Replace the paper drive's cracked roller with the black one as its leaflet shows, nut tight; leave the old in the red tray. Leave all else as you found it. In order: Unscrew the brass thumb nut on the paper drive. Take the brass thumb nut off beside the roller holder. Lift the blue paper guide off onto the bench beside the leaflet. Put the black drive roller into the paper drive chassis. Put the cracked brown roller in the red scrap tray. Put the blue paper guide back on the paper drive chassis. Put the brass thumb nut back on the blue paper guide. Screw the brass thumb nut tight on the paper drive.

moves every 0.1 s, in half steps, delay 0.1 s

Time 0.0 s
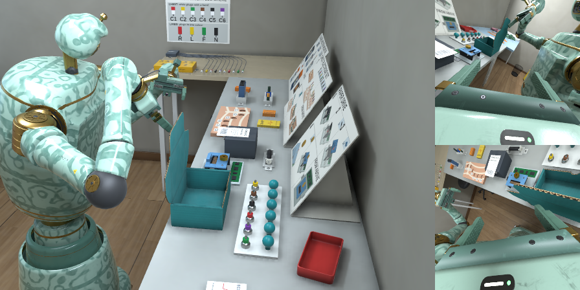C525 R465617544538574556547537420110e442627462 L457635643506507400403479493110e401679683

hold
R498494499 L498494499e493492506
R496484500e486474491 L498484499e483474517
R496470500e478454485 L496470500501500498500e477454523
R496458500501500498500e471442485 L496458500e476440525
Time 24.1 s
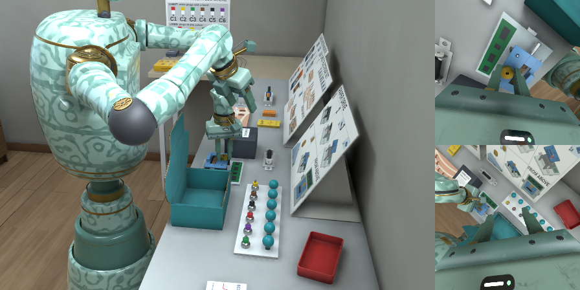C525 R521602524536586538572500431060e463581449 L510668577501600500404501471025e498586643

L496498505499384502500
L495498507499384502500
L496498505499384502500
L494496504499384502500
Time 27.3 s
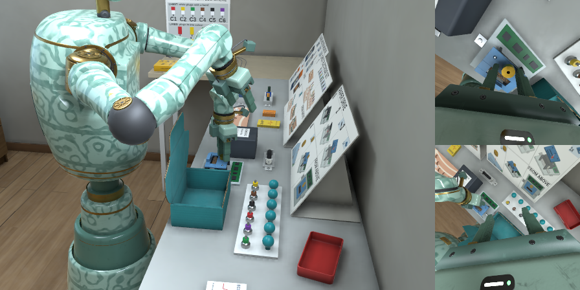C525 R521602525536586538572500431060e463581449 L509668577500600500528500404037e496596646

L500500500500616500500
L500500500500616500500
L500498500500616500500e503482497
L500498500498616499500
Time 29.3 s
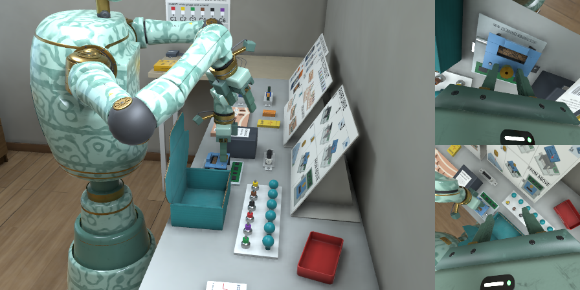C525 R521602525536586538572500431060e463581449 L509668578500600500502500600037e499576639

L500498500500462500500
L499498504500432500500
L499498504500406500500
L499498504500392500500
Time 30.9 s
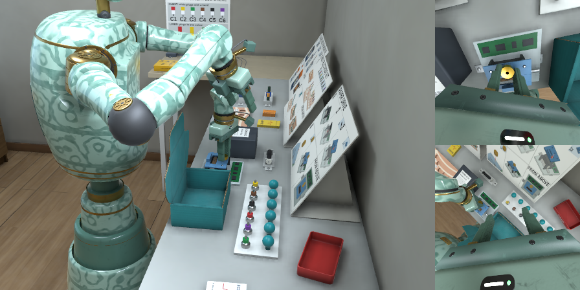C525 R521602524536585538572500431060e463581449 L510668577501600500466500406025e497593645

L496498505499382502500
L496498505499382502500
L498498506497382501500
L498498506497384501500
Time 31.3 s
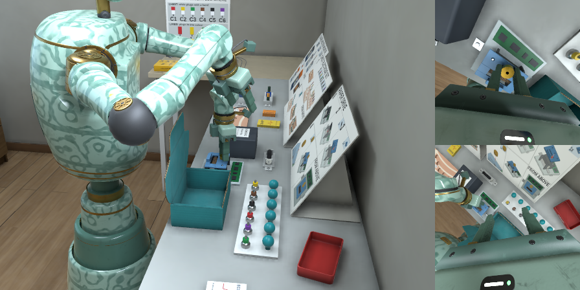C525 R521602525536586538572500431060e463581449 L510668577501600501546500411025e495599646

L499498504499382502500
L499498504499382502500e484540503
L499498504499382502500
L499498504499384502500
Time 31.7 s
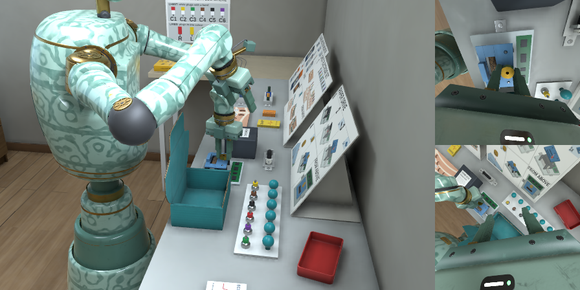C525 R521602525536585538572500431060e463581449 L509668577500600500594500465025e493605647

L499498504499384502500
L500498504499388502500
L500498504499410502500
L500498504499436502500
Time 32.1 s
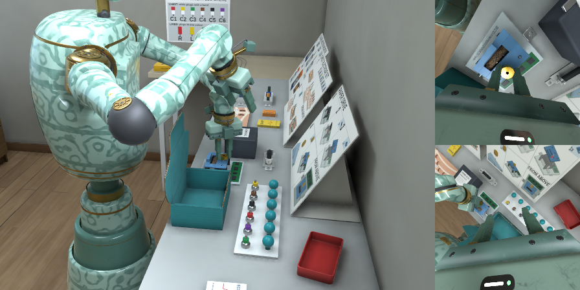C525 R521602524536585538572500431060e463581449 L509668577500600500590499544025e490612646

L500498504499464502500e491520501
L500498504500484500512
L500498504500502500500
L500498504499520502500
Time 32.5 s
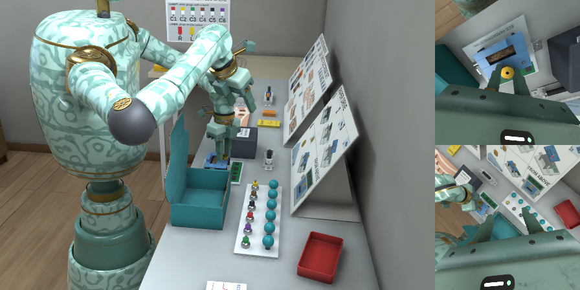C525 R521602525536586538572500431060e463581449 L509668577501600500572499569037e489616646

L499498502499558502500
L498498499500594500500
L499498497501612498500
L500498500501614498500e520452503
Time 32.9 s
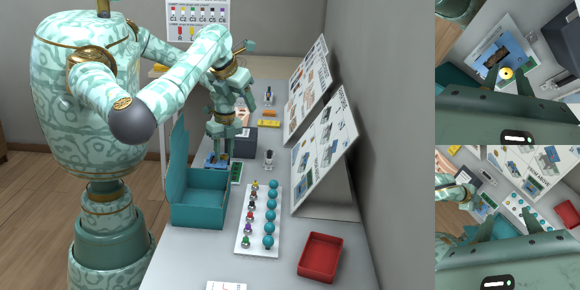C525 R521602525536586538572500431060e463581449 L509668578500600500596500527037e491610647

L500498500500616500500
L498498499500616500500
L498500499500614500500
L498500499500614500500
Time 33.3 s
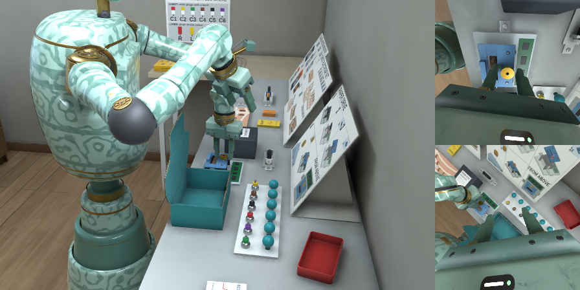C525 R521602525536586538572500431060e463581449 L509668578500600500590500456037e494603647

L500498500500616500500
L498498499500616500500
L498498499500616500500
L500498500500616500500
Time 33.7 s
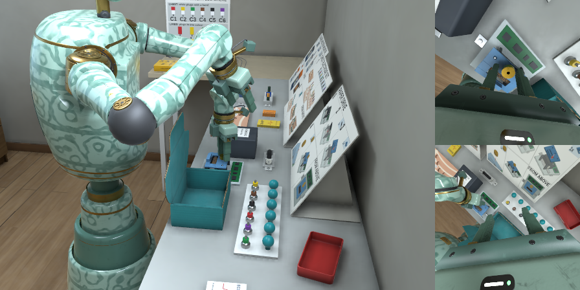C525 R521602525536586538572500431060e463581449 L509668577500600500518500402037e497595646

L500498500500614500500
L499500502500614500500
L497500501500616500500e503482497
L498498499500616500500
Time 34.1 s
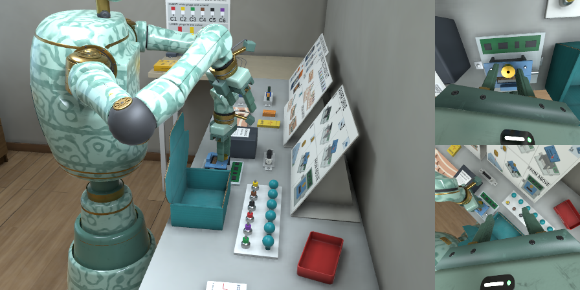C525 R521602525536586538572500431060e463581449 L509668578500600500448500415037e498590645

L498498499500616500500
L500498500500616500500
L500500500500616500500
L500500500500614500500
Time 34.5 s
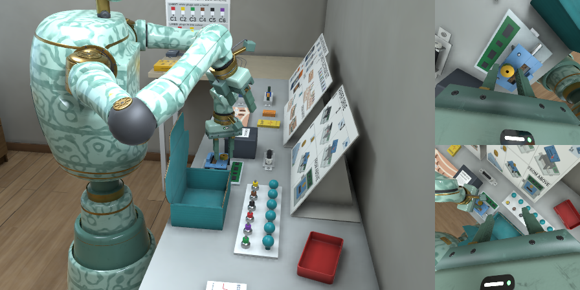C525 R521602525536586538572500431060e463581449 L509668578500600500400500492037e498584642

L500498500500614500500
L498498499500616500500
L498498499500616500500
L497500501500616500500
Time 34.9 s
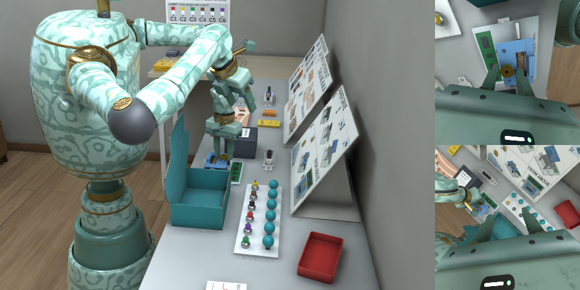C525 R521602525536586538572500431060e463581449 L509668578500600500427500568037e499579640

L500500500500616500500
L500500500500608500500
L500498500500570500500
hold
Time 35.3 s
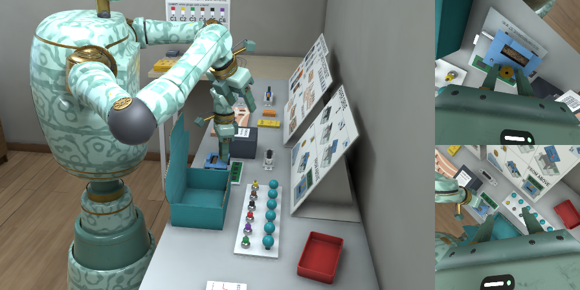C525 R521602525536586538572500431060e463581449 L509668578500600500489500599037e499576639

L499498502500504500500
hold
L500500500500500500463
L498500499500498500500
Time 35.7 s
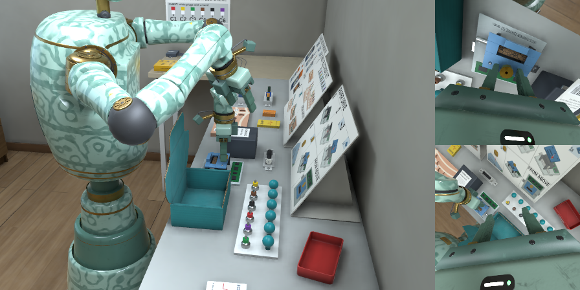C525 R521602525536586538572500431060e463581449 L509668578500600500501500600037e499576639

L498500499500490500500
L499498502500462500500
L499498502500432500500
L499498502500408500500
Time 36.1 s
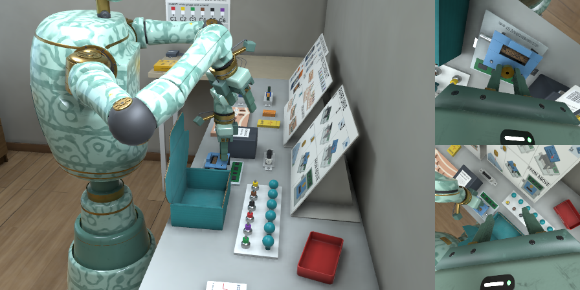C525 R521602525536586538572500431060e463581449 L509668577500600500484500599025e499576639

L499498504500396500500
L499498504500390500500e500524513
L499498504500388500500
L499498504499390502500
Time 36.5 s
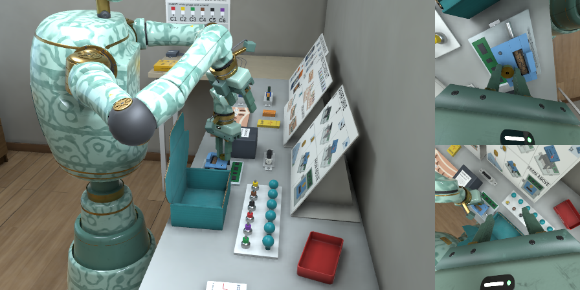C525 R521602524536585538572500431060e463581449 L509668577501600500422501562025e499580640

L499498504499388502500
L499498504499388502500
L499498504500388500500
L498498506500390500500
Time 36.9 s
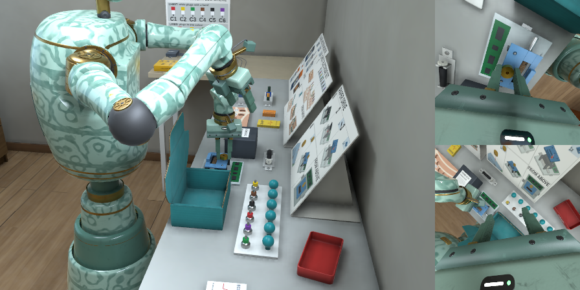C525 R521602525536585538572500431060e463581449 L510668577500600500401500487025e498584642

L498498506499388502500
L498498506499388502500
L498498506499390502500
L498498506499388502500
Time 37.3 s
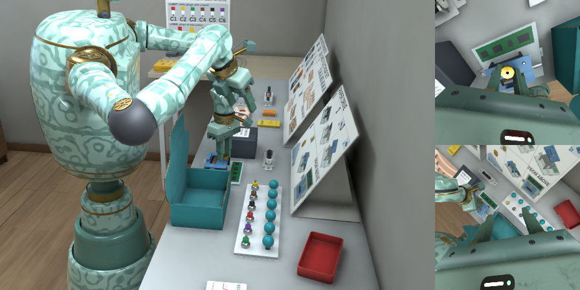C525 R521602524536585538572500431060e463581449 L510668577500600500447500415025e498590645

L496498505499388502500
L496498505499388502500
L496498505499388502500
L497498503497388501500
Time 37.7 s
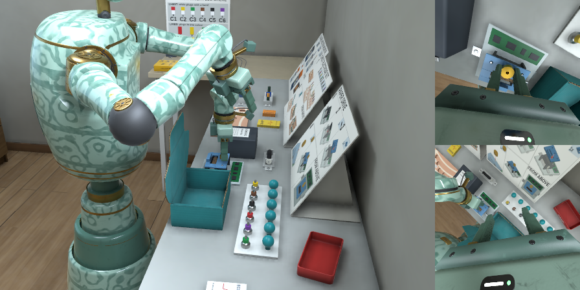C525 R521602525536586538572500431060e463581449 L510668577500600500514500401025e497595646

L499498504497388501500e488538510
L499498504500390500500
L499500504502390501500
L499500504501390503500
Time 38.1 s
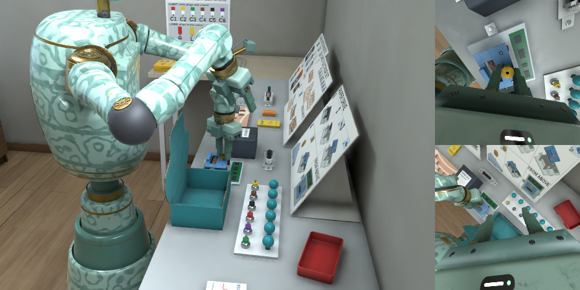C525 R521602525536585538572500431060e463581449 L509667577501600499581499441025e494602647

L499500504499392502500
L499500504500414500500
L499500504502440501500
L499498504502466501500
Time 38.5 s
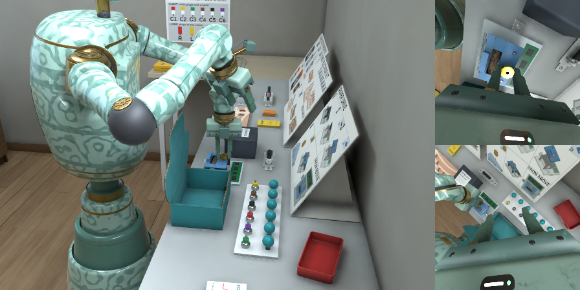C525 R521602525536586538572500431060e463581449 L509667577501600499600499505025e492608647

L499496504502484501500
L499494504
L499494504
L499496502
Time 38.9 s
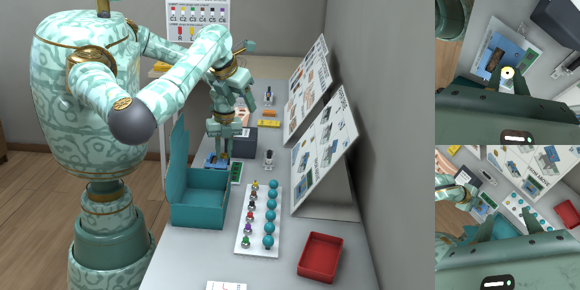C525 R521602525536586538572500431060e463581449 L509667578500600500599500516025e492609647

hold
hold
hold
L507486498498510499500
L518476496498524499500
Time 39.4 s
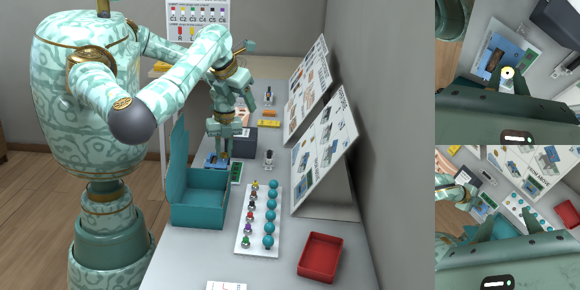C525 R521602525536586538572500431060e463581449 L509666578500600500599500515025e492609647

L541478492500546500500
L560488488500568500500
L566498488500580500500
L564504489499582497500
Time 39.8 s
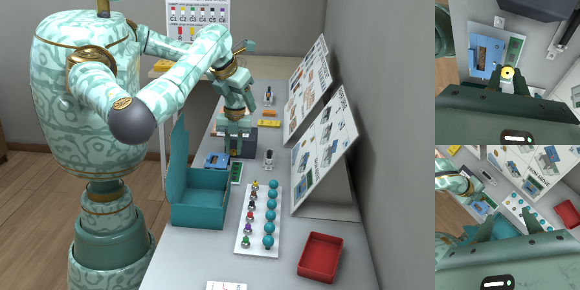C525 R521602525536586537572500431060e463581449 L521663576499600500596501470025e495601642

L562516489499582497500
L559526490499580497500
L546534491499574497500
L532538493499562497500
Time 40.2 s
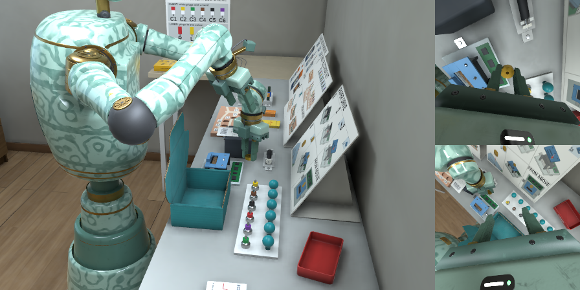C525 R521602525536586537572500431060e463581449 L532667574499600500569500428025e496598636

L518536496501538498500
L511530500
L504526500500502500500
L500526500
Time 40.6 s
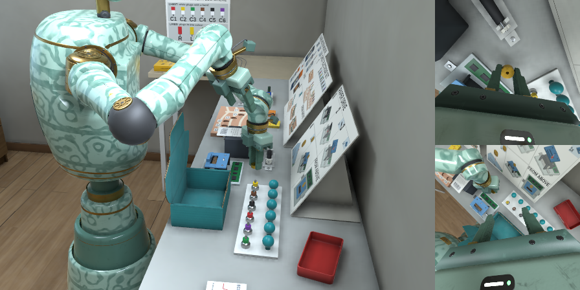C525 R521602525536586537572500431060e463581449 L536675573500600500551500414025e495601629

L498524499
L500522500
L500514500
L500506500
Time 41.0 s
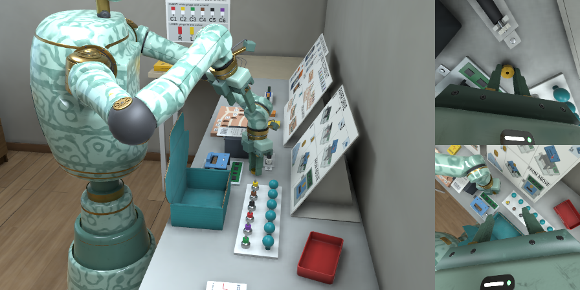C525 R521602525536586537572500431060e463581449 L536679573500600500551500414025e494603628

L498502499
hold
hold
L500500500
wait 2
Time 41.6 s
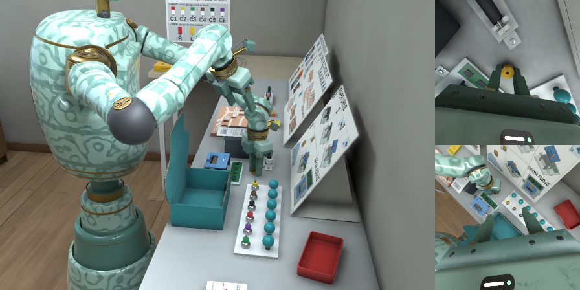C525 R521602525536586538572500431060e463581449 L536679573500600500551500414025e494604627

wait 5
L500500500500500500517
hold
hold
hold
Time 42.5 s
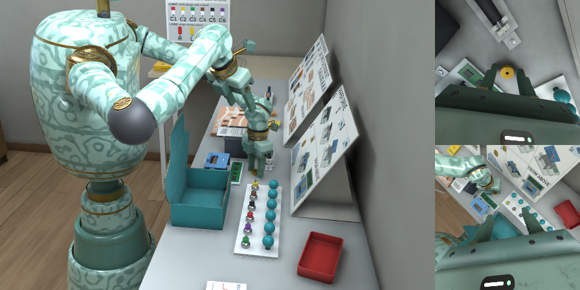C525 R521602525536586538572500431060e463581449 L536680573500600500551500414042e494604627

L497494501
L496476500
L493458502498508499503
L486448503492536499500
L475448506485564499500
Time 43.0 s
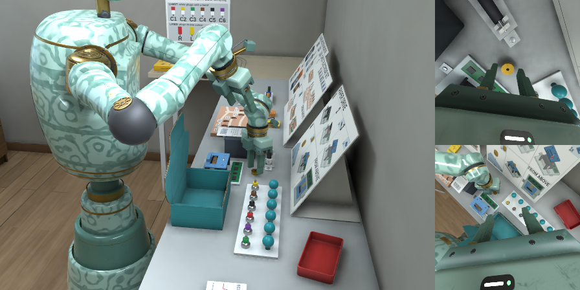C525 R521602525536586538572500431060e463581449 L536675573500600500549500413043e495601630

L468448507482578498500
L466450507481582495500
L459456506481582493500
L455462507482580491500
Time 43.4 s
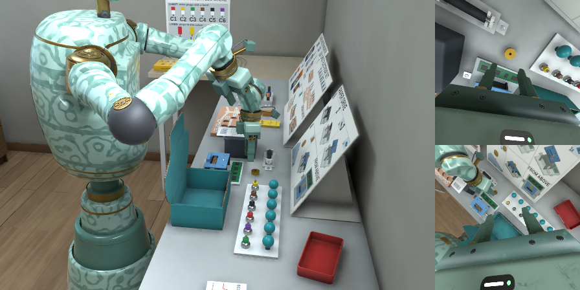C525 R521602525536585538572500431060e463581449 L529664574499599487494487401045e497595646

L452470510481580489500
L453478511480580486500
L452486510480578484500
L450490509479576482500
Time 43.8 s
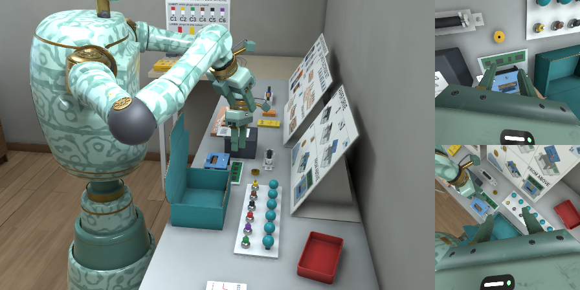C525 R521602525536585538572500431060e463581449 L520659576497597476446479419045e495593655

L446494512478574479500
L444498514479574475500
L442498513480574473500
L443498511480572473500
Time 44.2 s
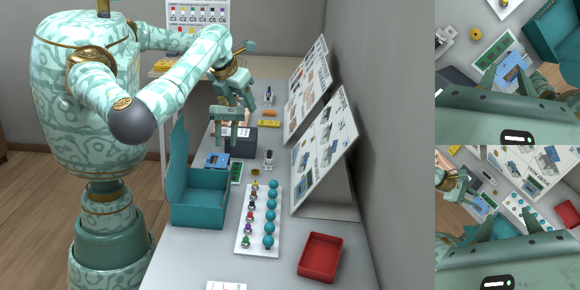C525 R521602525536585538572500431060e463581449 L509657578496593464409481463045e492594666

L449498511482562474500
L461500509484548479500
L475500506490530488500
L489500502496514494500
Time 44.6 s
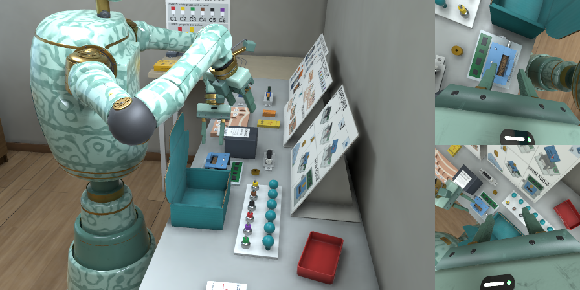C525 R521602525536585538572500431060e463581449 L499657580494589454400497508045e487595674

L496498500
L497498501500502500500
hold
L500500500
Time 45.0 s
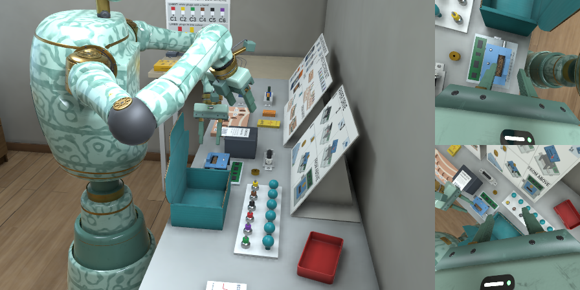C525 R521602525536586538572500431060e463581449 L497657580493588453401500515045e487595676

L501504498500498500481
L500520496
L496536492500500500500
L496540492
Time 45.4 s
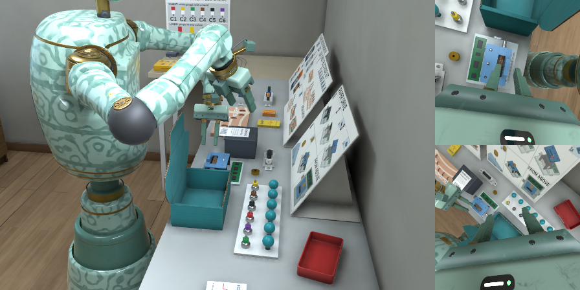C525 R521602525536586538572500431060e463581449 L497658580493588453401500514026e487596675

L496534492
L499528497
L498520499
L500512500
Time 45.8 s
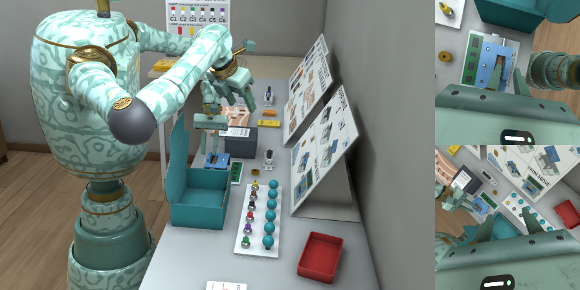C525 R521602525536586537572500431060e463581449 L496666579493588453401500515026e486600673

L500506500
L500502500
L498500499500500500474
hold
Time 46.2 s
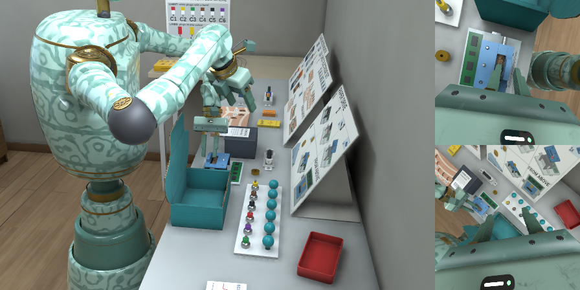C525 R521602525536586538572500431060e463581449 L496668579493588453401500515026e486601673

hold
hold
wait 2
L499484502
L499468502
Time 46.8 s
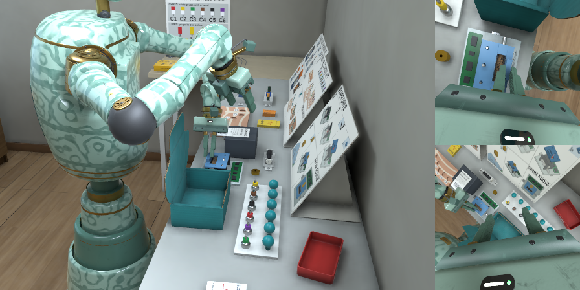C525 R521602525536586538572500431060e463581449 L496667579493588453401500515011e486601673

L500456504
L505452508500502500500
L516440527500504500500
L530430547500506500500
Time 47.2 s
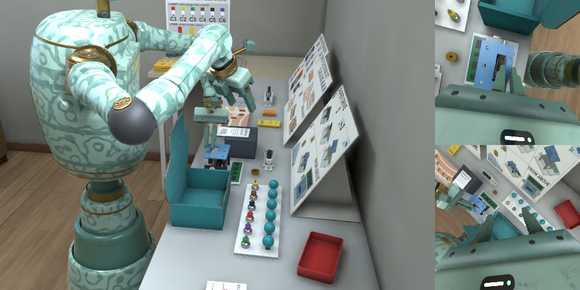C525 R521602525536585538572500431060e463581449 L498657581493588453401501516011e486595676

L547448575499506502500
L563472596501506503500
L570490605500506500500
L574496606500506500500
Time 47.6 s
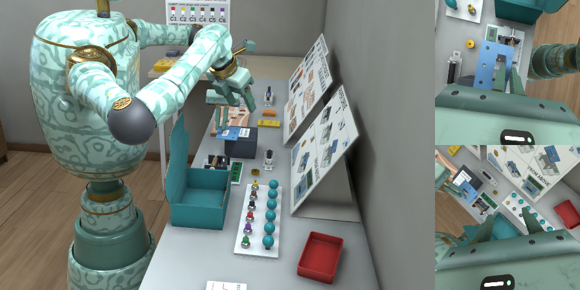C525 R521602525536585538572500431060e463581449 L508649596491588453402500519011e482589684

L571500607500506500500
L571500607502506501500
L571500607500506500500
L573498608500506500500
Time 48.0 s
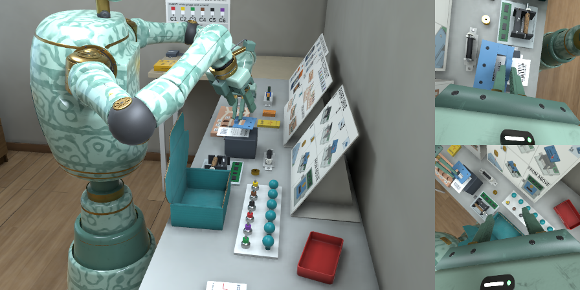C525 R521602525536585538572500431060e463581449 L523649619488588453403500523011e477587691

L574500606501506498500
L571506603
L567528597502506501500
L560554586502506501500
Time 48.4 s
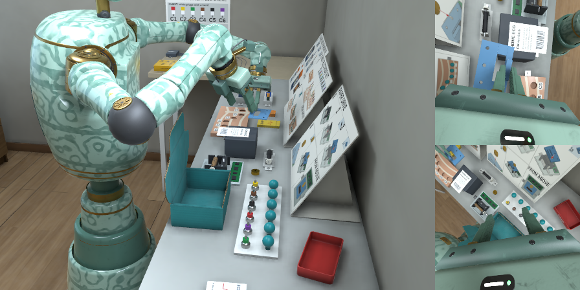C525 R521602525536586537572500431060e463581449 L538650641487587453404500527011e478586690

L543582558501506498500
L524594534501504498500
L509582516
L504560506503502499500
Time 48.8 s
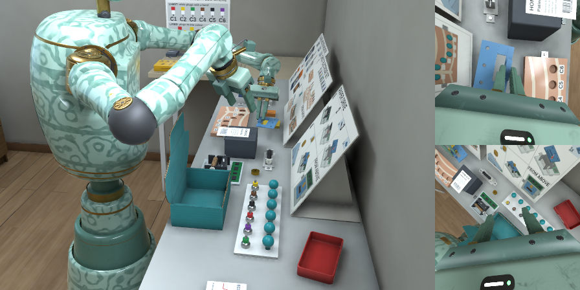C525 R521602525536586537572500431060e463581449 L546666653485587453405500531011e485593679

L502542501
L500534500
L498530499
L498526499
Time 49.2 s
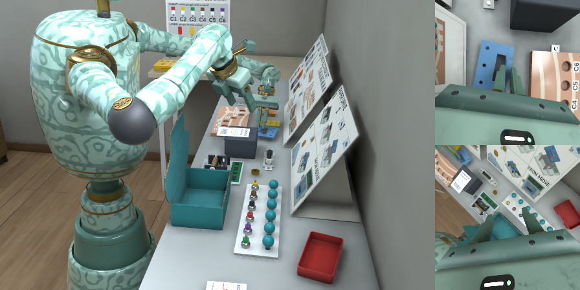C525 R521602525536586537572500431060e463581449 L546675653485588454405500532011e488600672

L500516500
L500508500
hold
hold
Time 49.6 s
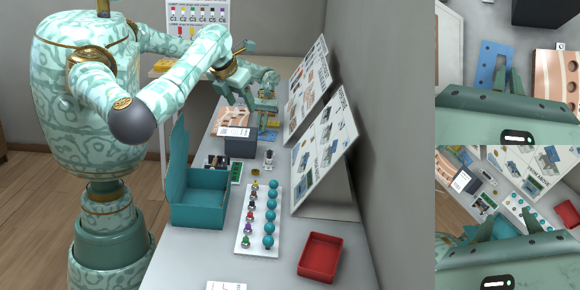C525 R521602525536586538572500431060e463581449 L546678653485588455405500531011e488602668

hold
R496512522492496499485 L498500499499500502515
R492528546483492500500 L498498499
R486544572475488499500 L500478500
R481554587470486500500 L499454497500500500510
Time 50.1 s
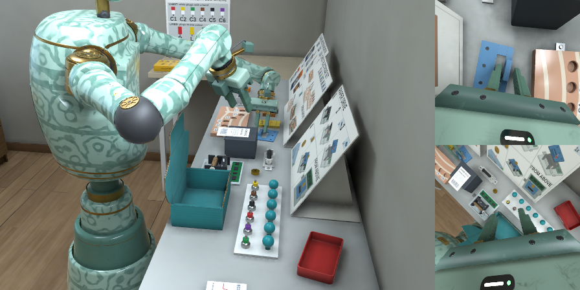C525 R520605529535588534574496433045e467581452 L546678653485588455405500532026e489602667

R478558596466484500500 L499432487505498498500
R475560597464482504500 L500420470510496497500
R476562595464482506500 L502424443513492499500
R473566590462480505500 L502436413516490497500
